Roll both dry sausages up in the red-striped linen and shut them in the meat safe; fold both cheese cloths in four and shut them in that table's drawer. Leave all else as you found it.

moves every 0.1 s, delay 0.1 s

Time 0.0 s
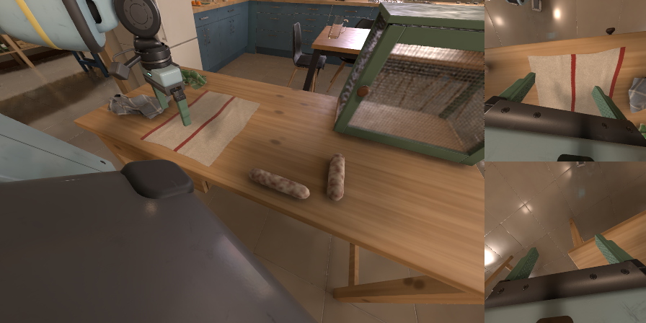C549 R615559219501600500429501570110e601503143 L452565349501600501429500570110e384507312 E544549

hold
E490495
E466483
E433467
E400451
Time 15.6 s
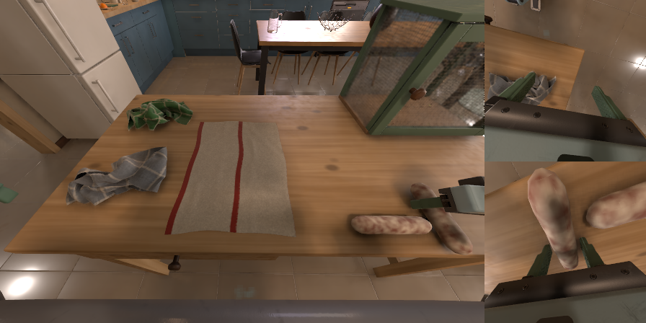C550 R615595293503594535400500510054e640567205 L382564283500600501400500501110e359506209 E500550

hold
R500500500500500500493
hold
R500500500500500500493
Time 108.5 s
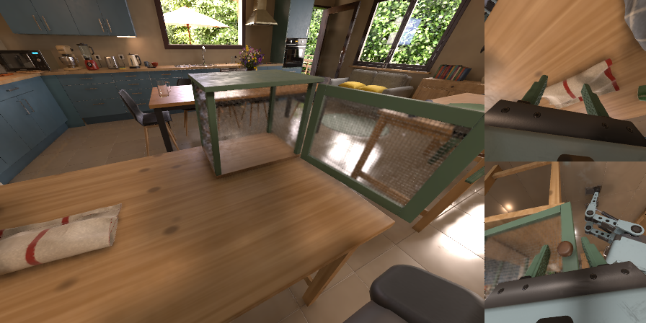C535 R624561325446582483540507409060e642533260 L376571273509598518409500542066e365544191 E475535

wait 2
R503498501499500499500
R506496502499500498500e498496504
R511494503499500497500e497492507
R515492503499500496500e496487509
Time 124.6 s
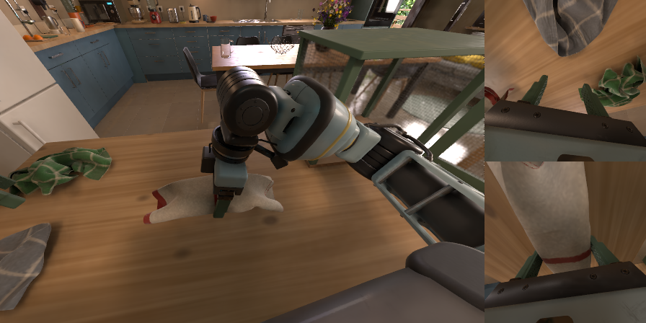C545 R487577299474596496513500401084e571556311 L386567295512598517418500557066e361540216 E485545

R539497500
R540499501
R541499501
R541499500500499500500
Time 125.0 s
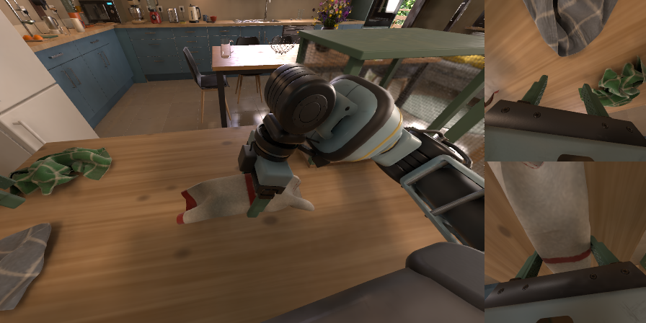C545 R504576299474596496513500401084e588557308 L386567295512598517418500557066e361540216 E485545

R540499500
R540499501
R541499501e541494476
R541499501500499500500e543492472
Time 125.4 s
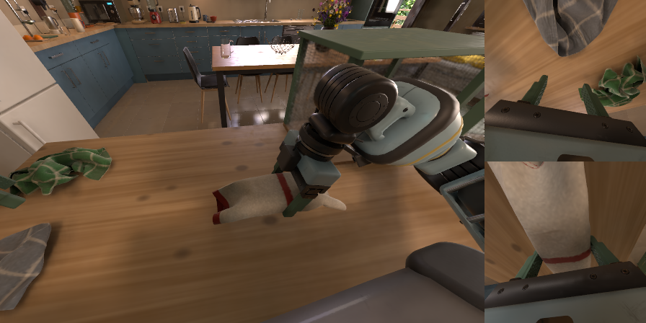C545 R522576299474596496514500401084e605557300 L386567295512598517418500557066e361540216 E485545

R541499501e540491469
R541499501e537490467
R540499500e535489465
R540499501e535486461
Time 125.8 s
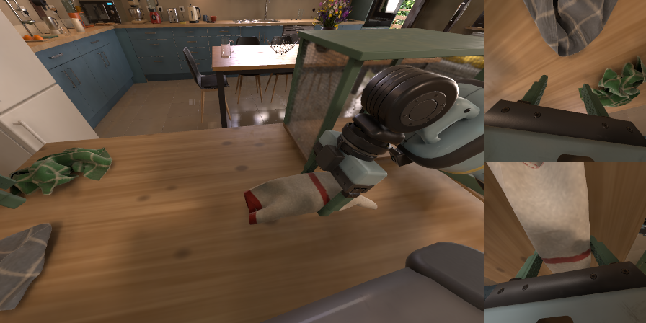C545 R540576300474596496515500401084e623553286 L386567295512598517418500557066e361540216 E485545

R540499502500499500500
R539499503
R538500503
R537500505
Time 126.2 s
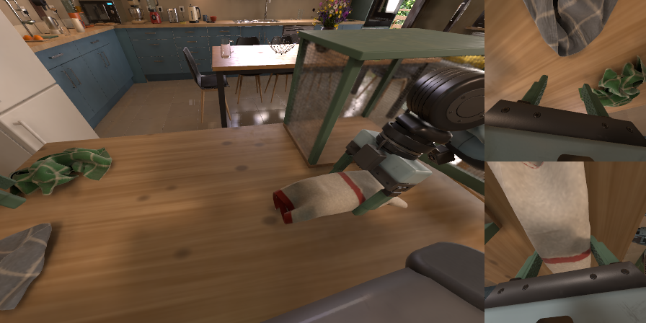C545 R557576300474596495516500401084e637547269 L386567295512598517418500557066e361540216 E485545

R536500507
R536501508
R536501508
R536500507
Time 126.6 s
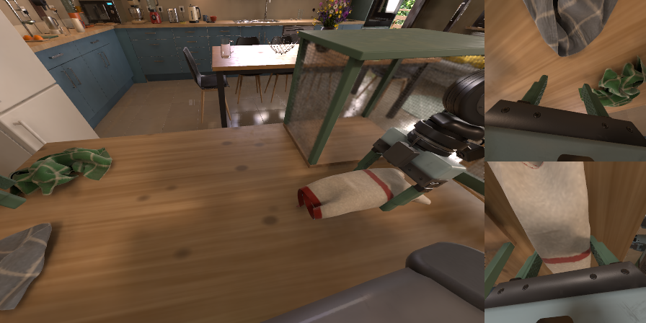C545 R573577303474596495516500401084e643538254 L386567295512598517418500557066e361540216 E485545

R535501507
R535501508e503491482
R535501508e502493485
R535500508e502494486
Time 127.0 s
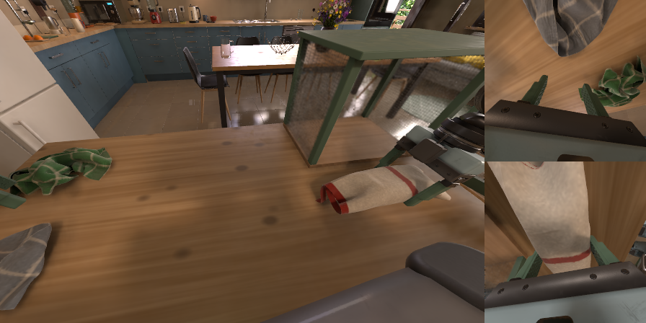C545 R588578306474596495517499401084e645532245 L386567295512598517418500557066e361540216 E485545

R535500507e501494489
R531500506e501496491
R526500505
R518500504
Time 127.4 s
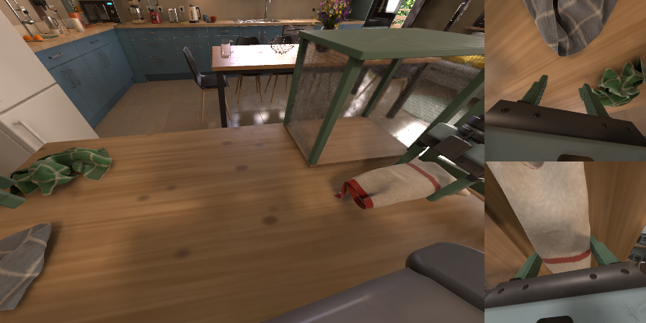C545 R603578309474596495517500401084e646529240 L386567295512598517418500557066e361540216 E485545

R512500503
R506499501
hold
R500499500501500500500
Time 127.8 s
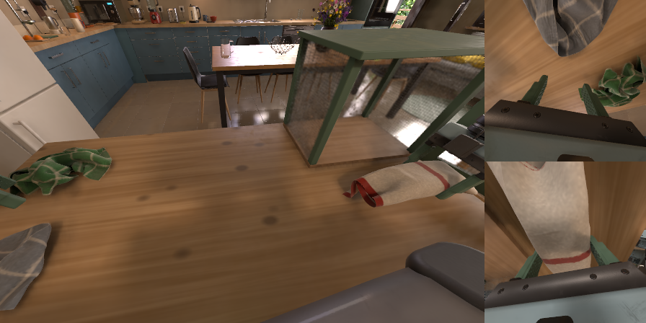C545 R609579310474596495516499401083e646529239 L386567295512598516418500557066e361540216 E485545

hold
hold
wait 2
E498499
E481494
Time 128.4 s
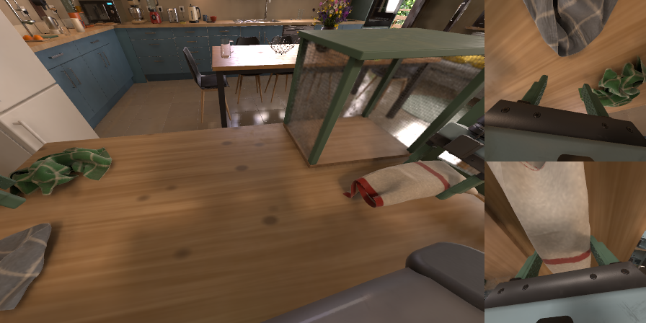C545 R609579310474596496516500401083e646529239 L386567295512598516418500557066e361540216 E485545

E452484
E421474
E402468
E404468
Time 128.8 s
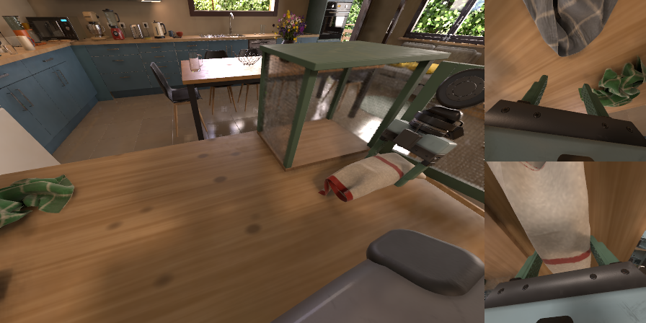C541 R589580331476596490537500407083e640530269 L374568269508598519408500539066e367541186 E473541

E428476
hold
hold
hold
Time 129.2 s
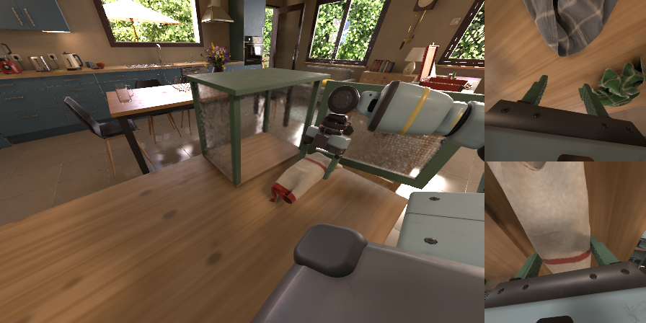C535 R554583352479596484563500422083e622532308 L368571229502598520400500510066e385544148 E456535

hold
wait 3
R499499501
R498500503
R497501506
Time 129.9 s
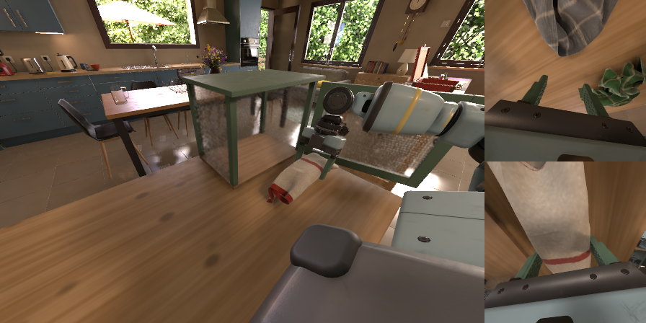C535 R553583353480596483563500423083e621533309 L368571228502598520400500509066e385544147 E455535

R497503509500501500500
R495504512
R494504514500501500500
R493504515
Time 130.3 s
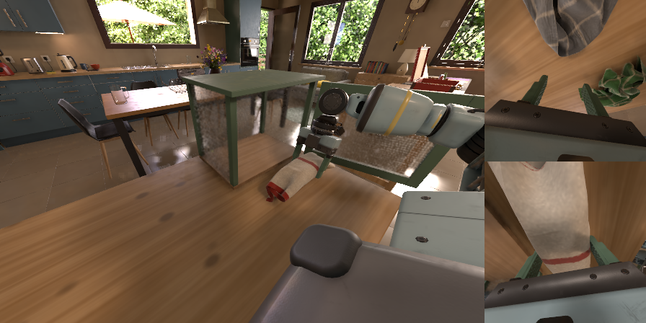C535 R552584356480596483563500422083e619535312 L368571228502598520400500509066e385544147 E455535

R494505514
R494506514500501500500
R494505514
R493504513
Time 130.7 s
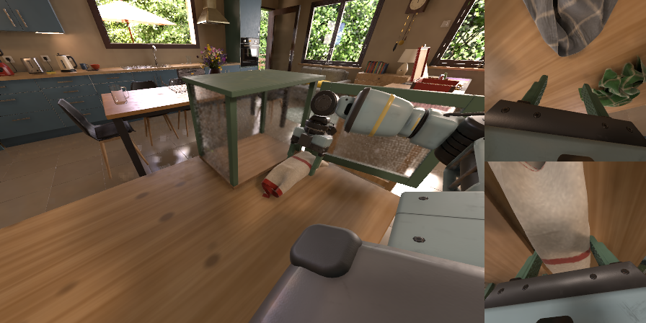C535 R549587363479596483562500422083e615539317 L368571228502598520400500509066e385544147 E455535

R493504512
R493505511
R493504510
R493504509
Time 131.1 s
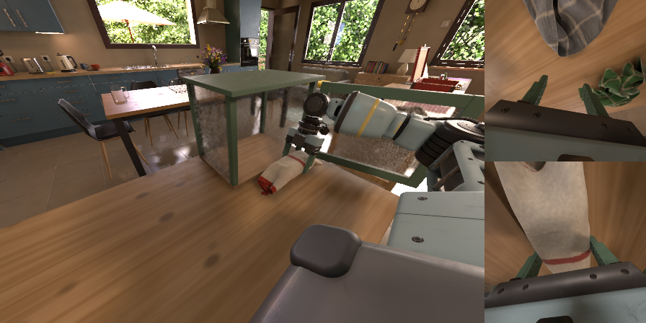C535 R546590368479596483562500421083e611543322 L368571228502598520400500509066e385544147 E455535

R493504509
R493504509
R494503509
R494502508
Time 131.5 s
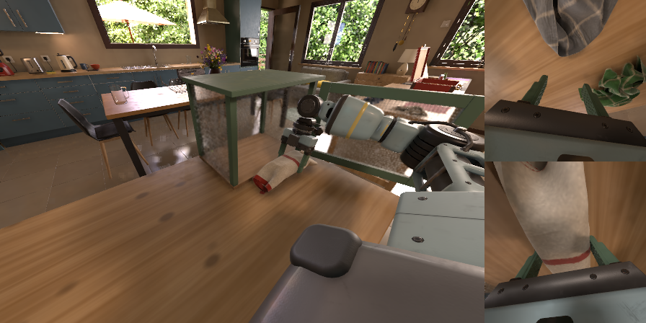C535 R543592372480596484562500421083e607547325 L368571228502598520400500509066e385544147 E455535

R495502507
R496501505
R498500503
hold
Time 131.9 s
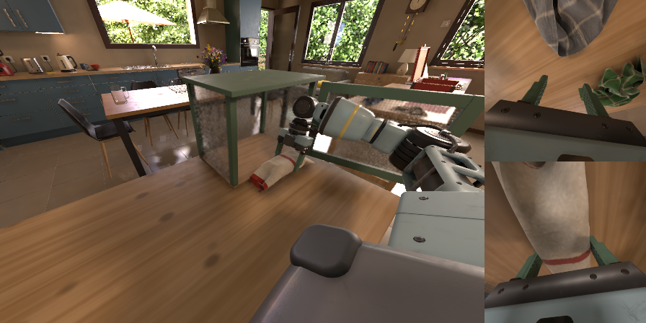C535 R541593375480596484562500421083e604549327 L368571228502598520400500509066e385544147 E455535

hold
hold
R499499501
R497499503
R495499506501500501500
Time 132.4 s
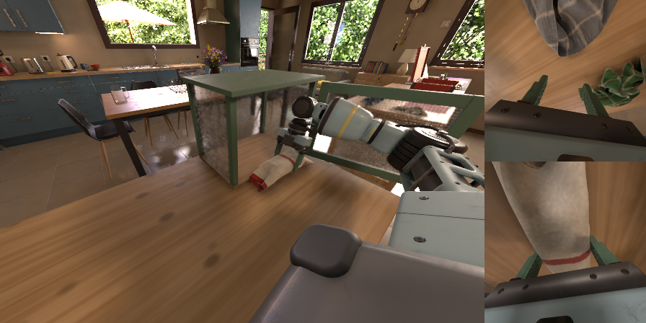C535 R540594376480596484562500421083e603550328 L368571228502598520400500509066e385544147 E455535

R494499508
R492499510501500501500
R490499511502500501500
R489499512
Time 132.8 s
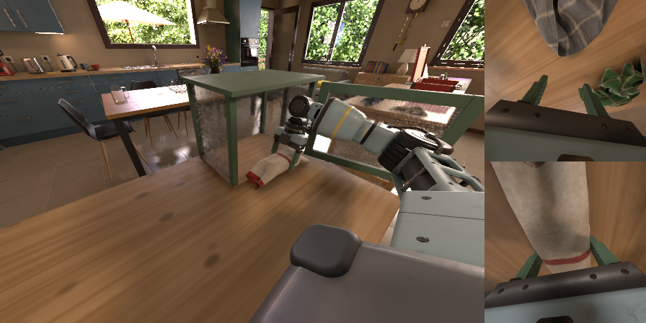C535 R537594380478597485562502421083e600552330 L368571228502598520400500509066e385544147 E455535

R489499512502500501500
R489499512502500502500
R490499513
R490499512501500501500
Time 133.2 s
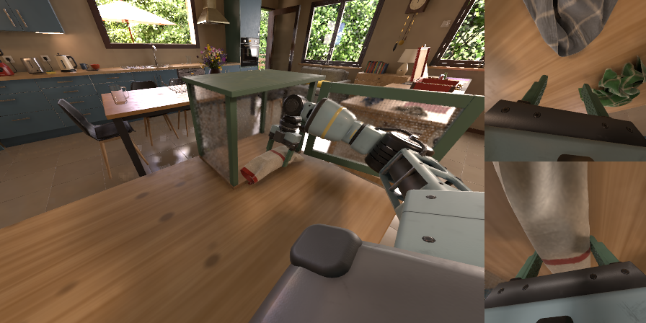C535 R533594385477596488562505421083e594554333 L368571228502598520400500509066e385544147 E455535

R489499512502500501500
R489499512e488499505
R490499512502501501500e487500506
R490499512e486503505
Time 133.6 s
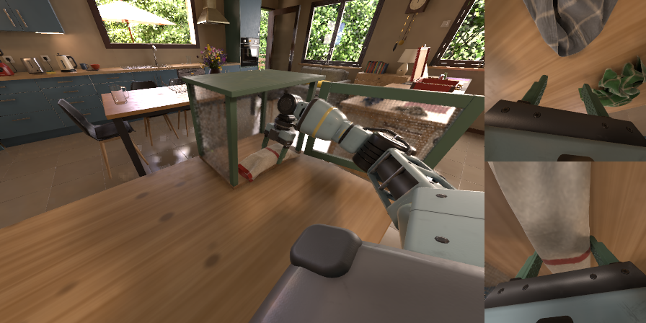C535 R528594390476596489562507422083e588556336 L368571228502598520400500509066e385544147 E455535

R490500512501500501500e485503505
R490499513501500502500e485501505
R489499512502500502500
R490499512
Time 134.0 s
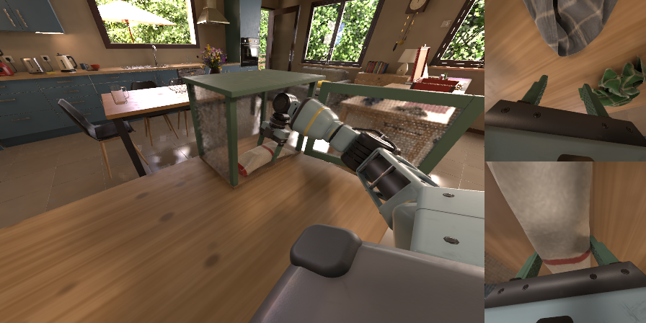C535 R524595396474596491561509421083e582557338 L368571228502598520400500509066e385544147 E455535

R490499512501500501500
R490498512501500501500
R489499512502500501500
R490499512502500501500
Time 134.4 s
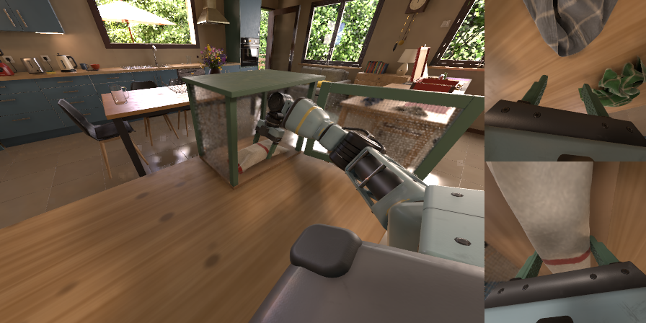C535 R519595401472596493561512422083e574557340 L368571228502598520400500509066e385544147 E455535

R491500511
R492500510501500501500
R493501508
R495501506
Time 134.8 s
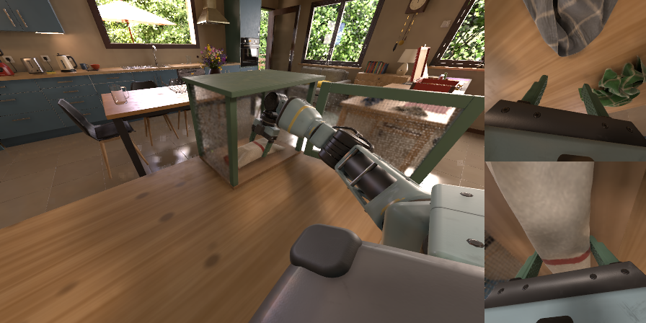C535 R515596406471596494561514422083e567557341 L368571228502598520400500509066e385544147 E455535

R496501505
R496502504
R497501503
R498501502
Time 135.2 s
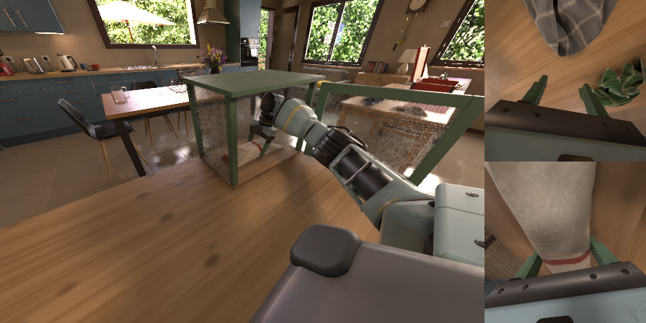C535 R514597408471596494561514422083e563556342 L368571228502598520400500509066e385544147 E455535

R499502502
hold
hold
R500503501501500501527
